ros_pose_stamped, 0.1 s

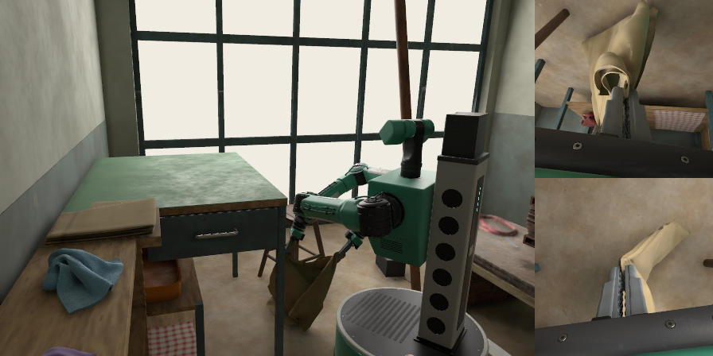R 630 -21 394, 26 32 -91, 63 -77 -9, 4. L 392 -142 411, 51 28 -81, -55 83 -5, 4. Base. Camera -439 1445 1225, 61 -75 -25, -77 -64 1
right_pose: {position: {x: 0.6305, y: -0.0213, z: 0.3942}, orientation: {x: -0.924, y: -0.317, z: -0.182, w: 0.113}}
right_gripper: {position: 0.0040}
left_pose: {position: {x: 0.3916, y: -0.1422, z: 0.4110}, orientation: {x: -0.280, y: 0.909, z: 0.063, w: 0.301}}
left_gripper: {position: 0.0039}
base: {forward: 0.0000, left: 0.0000, turn_left: 0.000}

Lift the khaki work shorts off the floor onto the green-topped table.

right_pose: {position: {x: 0.6311, y: -0.0217, z: 0.4096}, orientation: {x: -0.924, y: -0.317, z: -0.182, w: 0.113}}
right_gripper: {position: 0.0055}
left_pose: {position: {x: 0.3914, y: -0.1418, z: 0.4267}, orientation: {x: -0.280, y: 0.909, z: 0.063, w: 0.302}}
left_gripper: {position: 0.0044}
base: {forward: 0.0000, left: -0.0001, turn_left: 0.000}
